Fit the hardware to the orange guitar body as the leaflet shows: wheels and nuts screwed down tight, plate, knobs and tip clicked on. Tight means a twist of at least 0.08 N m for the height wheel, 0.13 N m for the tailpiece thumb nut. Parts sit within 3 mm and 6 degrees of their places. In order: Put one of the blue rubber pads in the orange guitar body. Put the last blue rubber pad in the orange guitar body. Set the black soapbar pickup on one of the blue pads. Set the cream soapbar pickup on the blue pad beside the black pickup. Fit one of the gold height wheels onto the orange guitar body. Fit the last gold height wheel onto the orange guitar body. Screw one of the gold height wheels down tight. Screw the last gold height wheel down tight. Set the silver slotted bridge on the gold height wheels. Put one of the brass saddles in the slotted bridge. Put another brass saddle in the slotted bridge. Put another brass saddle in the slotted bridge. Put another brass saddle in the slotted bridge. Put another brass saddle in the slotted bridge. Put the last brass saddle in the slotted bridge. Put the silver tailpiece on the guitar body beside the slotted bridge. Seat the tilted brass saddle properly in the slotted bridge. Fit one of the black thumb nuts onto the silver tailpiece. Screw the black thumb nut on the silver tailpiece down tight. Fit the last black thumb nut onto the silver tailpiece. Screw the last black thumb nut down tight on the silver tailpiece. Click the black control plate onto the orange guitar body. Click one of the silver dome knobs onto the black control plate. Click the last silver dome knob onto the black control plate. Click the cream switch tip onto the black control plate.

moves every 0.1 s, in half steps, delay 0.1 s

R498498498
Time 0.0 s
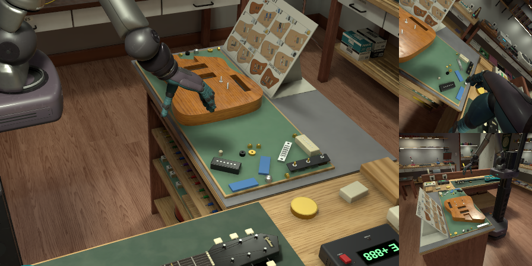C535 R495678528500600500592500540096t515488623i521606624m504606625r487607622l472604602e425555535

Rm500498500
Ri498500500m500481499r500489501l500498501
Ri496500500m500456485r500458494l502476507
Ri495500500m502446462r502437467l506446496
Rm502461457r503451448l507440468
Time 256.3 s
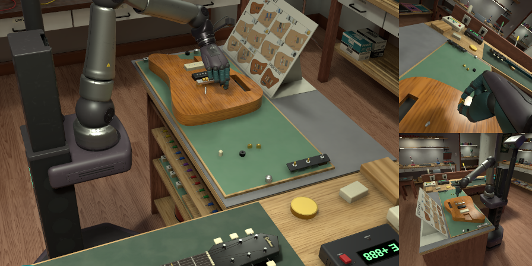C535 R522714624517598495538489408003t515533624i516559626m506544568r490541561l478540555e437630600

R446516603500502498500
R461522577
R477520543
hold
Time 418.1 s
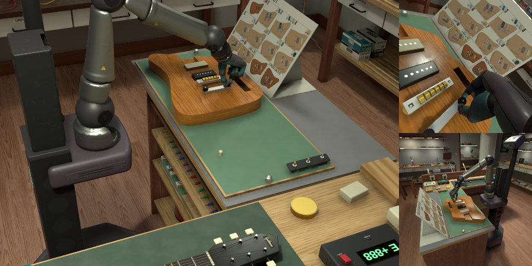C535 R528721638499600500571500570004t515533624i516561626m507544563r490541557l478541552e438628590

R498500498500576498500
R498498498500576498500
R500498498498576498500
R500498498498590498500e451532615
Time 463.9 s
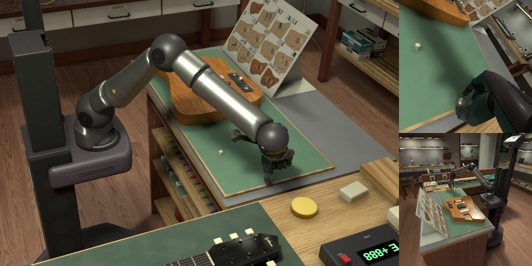C535 R554734530500600500535500594016t515525624i515569626m506544574r491540566l479539559e482652553

hold
hold
Rt500506500i500493500
Rt500503500i500496500
Rt501507499i501493498m500500499r499500499l500500499
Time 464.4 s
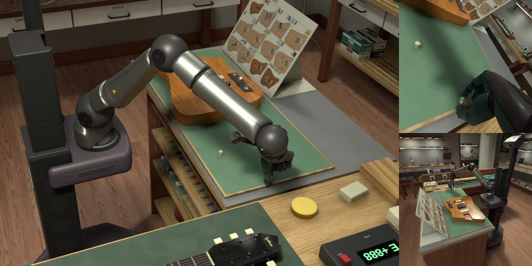C535 R554735530500600500535500594012t515527625i515565626m506544574r491540566l479539559e482652552

Rt500505500i501493500m500500501r499500500l501500500
Rt500504500i500496500m500500501
Rt500501499i500499499
Rt500505498i500496497m500500498r500500498l500500499
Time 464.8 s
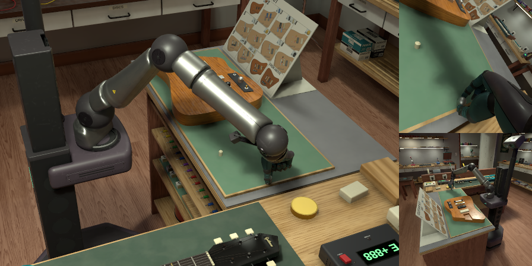C535 R554734530500600500535500594007t515530625i516561626m506544574r490540566l479539559e482652552

Rt501507498i501494498m500500497r500500497l500500497
Ri501493498m500500497
Rt500507498m500500497r500500497l501501497
Rt500507498m500500497r500500497
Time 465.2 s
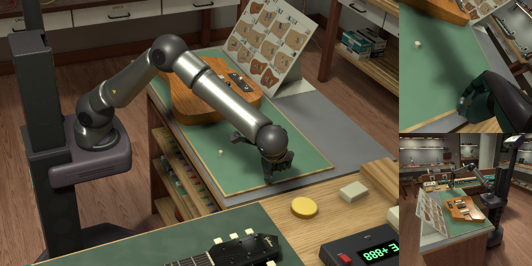C535 R554735530500600500535500594006t516531624i516561625m507544572r490540563l479539557e482652552

Rm500500497l501501498
Rm500500497r500501497l500500498
hold
Rm500500497r500501497l500500498
R497492510
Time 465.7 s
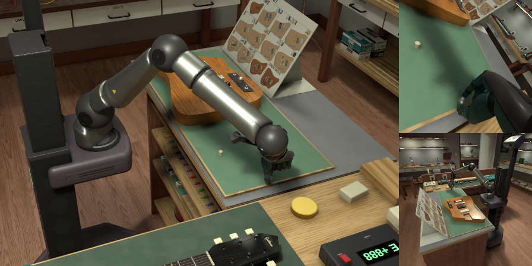C535 R554735530500600500535500594006t515531624i516561625m507544567r490541559l479540553e482652552

R495482529m500500497r500501498l500501498
R493472557
R491466590m500501498r500501499l500501499
R490466616e466454567
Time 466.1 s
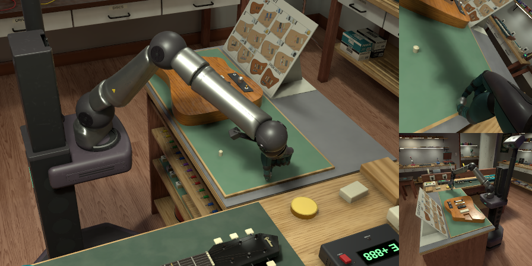C535 R554733533500600500535500593006t515531624i516561625m507544564r490542557l478541551e481650555

R490466634
R489468644
R488470649
R486472649
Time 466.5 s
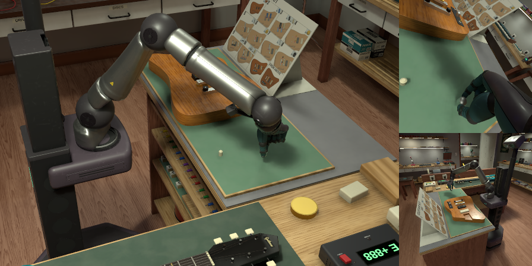C535 R552727554500600500535500594007t515531624i516561625m507545563r490542556l478541551e474642566

R488474649500502500500
R488474649
R488476649
R488476649
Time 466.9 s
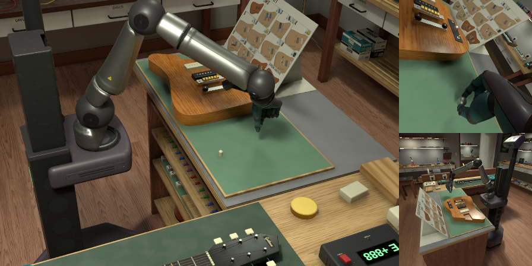C535 R550723580500600500536500593007t515531624i516561625m507545563r490542556l478541551e466636575

R488478649
R488480649
R488482651e481494543
R487486647500502500500e487498544
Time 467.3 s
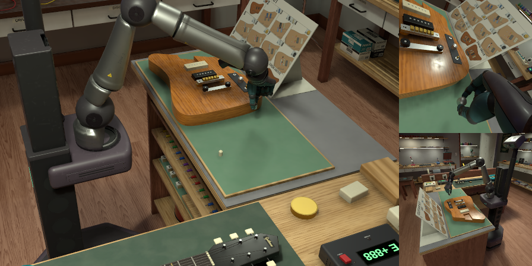C535 R548719605500600500536501593007t515531624i516561625m507545563r490542556l478541551e460633581

R489488642e493502543
R491492624
R492500602
R494504569
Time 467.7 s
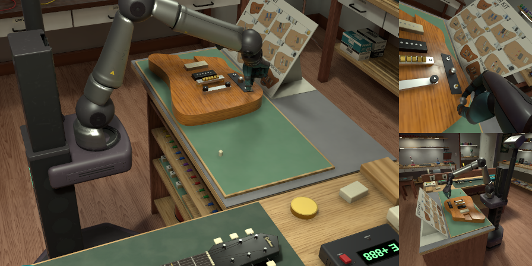C535 R546717630499600499537501593007t515531624i516561625m507545563r490542556l478541551e458633588

R494504537502500500500
hold
hold
hold
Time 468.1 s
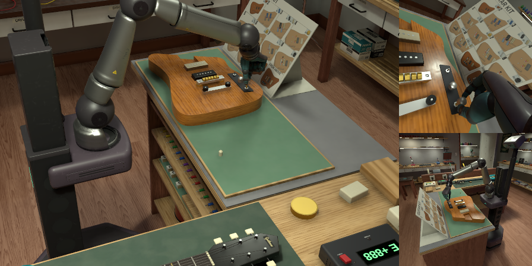C535 R545718639500600500537501593007t515531624i516561625m507545563r490542556l478541551e459634591

hold
hold
R500498496
R501498494
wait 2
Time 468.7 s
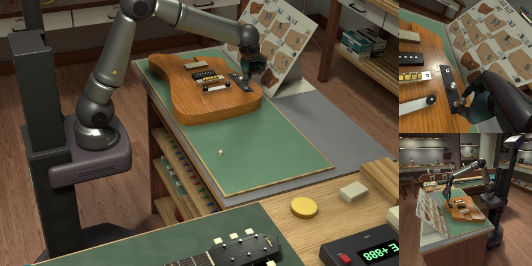C535 R545718638500600500537500593007t515531624i516561625m507545563r490542556l478541551e459634591

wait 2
R496504498
R496508497
R496510497
R498510498
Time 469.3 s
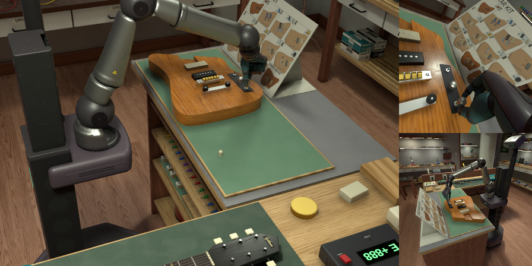C535 R545719638500600500537500593007t515531624i516561625m507545563r490542556l478541551e459634591

R498510498
R500508498
R500506498
hold
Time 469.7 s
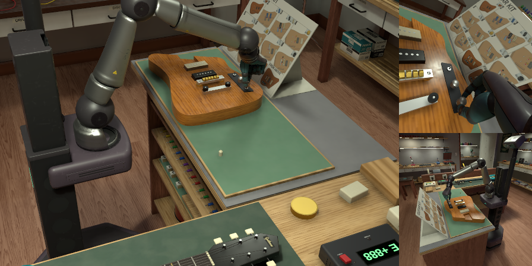C535 R545721638500600500537500593007t515531624i516561625m507545563r490542556l478541551e460634591

R498500498
hold
hold
R498504498
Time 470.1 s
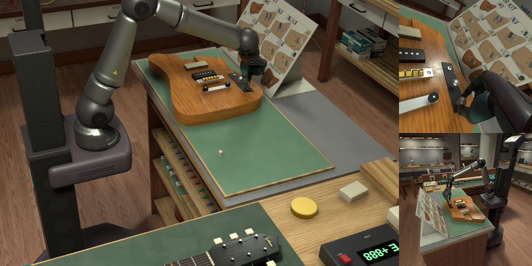C535 R545721638500600500537500593007t515531624i516561625m507545563r490542556l478541551e460634591

R498508498
hold
hold
hold
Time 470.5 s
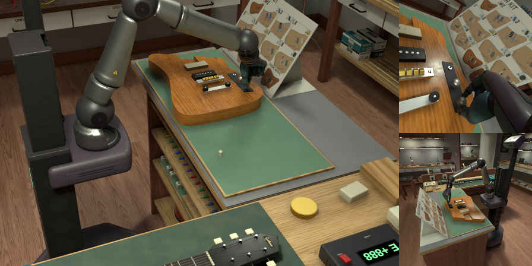C535 R545722638500600500537500593006t515532624i516561625m507545563r490542556l478541551e460635591

hold
hold
hold
R500502500
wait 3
R498500498t500505499i501495499r500501500
Rt500502500i500498500
Rt500499500i500501500r500499500
Rt500497500i500503500r500499500
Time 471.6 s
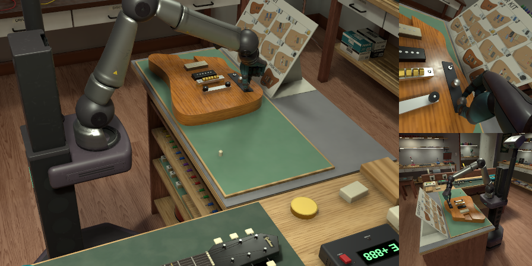C535 R545722638500600500537500593007t515531624i516561625m507545563r490543556l478541551e460635591

hold
hold
Rt500499500i499502500m500500503r500498502l501498502
Rt500499500i499502500m500499506r500499506l501498505
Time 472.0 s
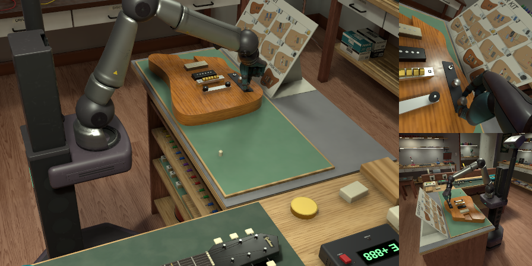C535 R545723638500600500537500593011t515528624i516564625m507545563r490542556l478541551e460635591

R500496498t500498500i500502500m500497506r500499506l501498505
R500482498m499499506
R498468498i500501500m499501504r500500502l500500502
R498468498m500501503r500500502l500500502
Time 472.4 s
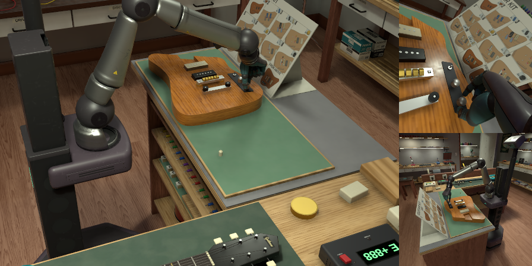C535 R545721638500600500537500593013t515527624i515567625m506543571r490540563l479539556e460635591

R498480498500500498500m500500502
Rm500500502r500500502l500500502
Rr500500502
Rm500500501
hold
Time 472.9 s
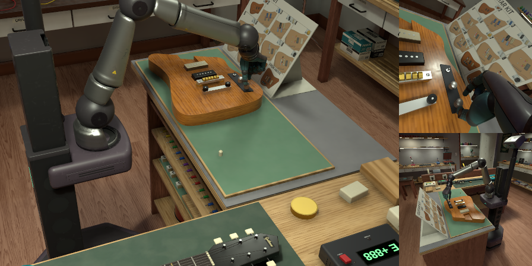C535 R545718638500600500537500593014t515526624i515567625m506543574r490540566l479539559e458634591

Rt500504500i500496500
hold
Ri500496500
Rt500503500i500496500
Ri500496500
Rt500503500i500496500
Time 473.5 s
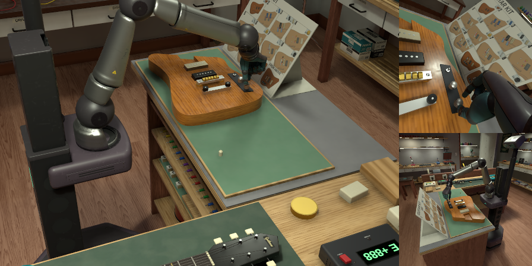C535 R545718638500600500537500593007t515531624i515563625m506543574r490540566l479539559e458634590

Rt500503500i501496500
Rt500503500i501495500
Rt500503500
Rt500503500i500495500
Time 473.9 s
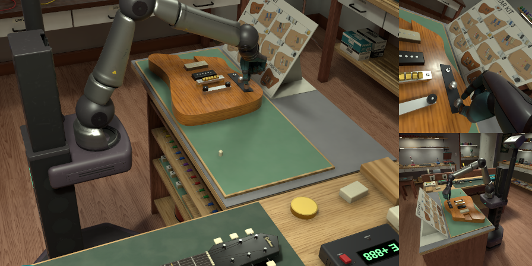C535 R545718638500600500537500593001t515534624i516558625m506543574r490540566l479539559e458634590

Rt500503500i500495500
Rt500501501
Rt500505499i501494498
Rt501515495i503485494m500500497r500500497l500501498
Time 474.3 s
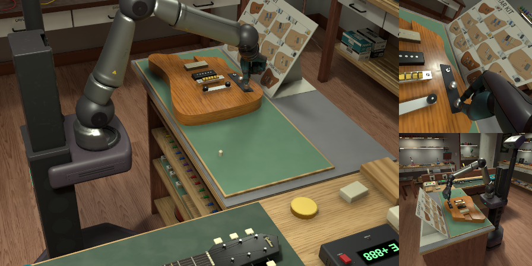C535 R545718638500600500537500593000t515537624i516552626m506543574r490540566l479539559e459634590

Rt502524490i504478489l501500497
R500502498t501515494i502485493m500500497r500500497l501501497
R500506498t501505498i500495498m500500497r500500497l501501498
R500510498t501501500i499499500m500500497l501500498
